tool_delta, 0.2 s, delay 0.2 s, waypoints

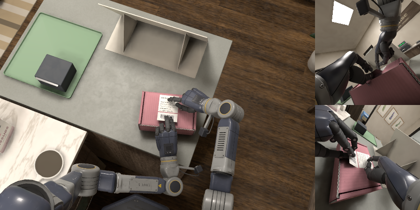R 111 1138 398, -17 98 12, -79 -20 58, 0, tips 33 78 94, 30 113 120, 5 40 64, -10 37 59, -22 38 55. L 46 1106 334, -9 44 89, 4 90 -44, 3, tips 15 -33 125, 24 -50 126, 6 -54 124, -10 -43 56, -22 -41 51. Base. Camera 2096, 0 94 34, 100 0 0

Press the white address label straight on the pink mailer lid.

R501498508504500500500t500500500i497490504m500500500r500500500l500500500 L492504469500500500515t500505499i500487501m500494501r500502507l500502506 B500500500
